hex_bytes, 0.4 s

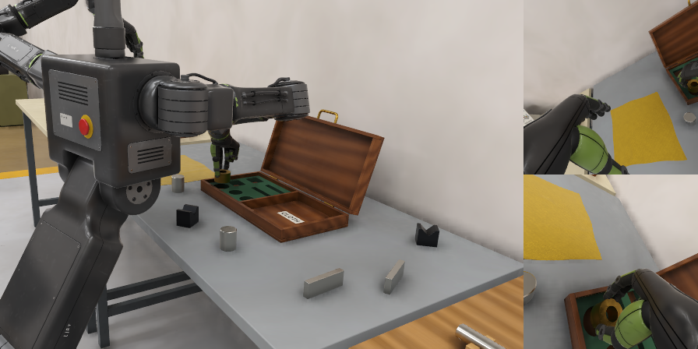R -112 448 1485, 1 100 0, 21 0 98, 39, tips 15 20 124, 25 71 125, 6 76 125, -10 43 56, -22 42 51. L -416 117 1550, 0 100 0, -67 0 -74, 96, tips 15 12 123, 21 -106 124, 4 -106 125, -13 -107 122, -28 -104 102. Base. Camera 522, 1 29 96, 100 -4 0

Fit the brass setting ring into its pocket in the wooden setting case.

8047EA82B8087DA7FFBFE800800800800800800800800800800800800800800800800800800800800800000800800800800800800800800800800800800800800800800800800
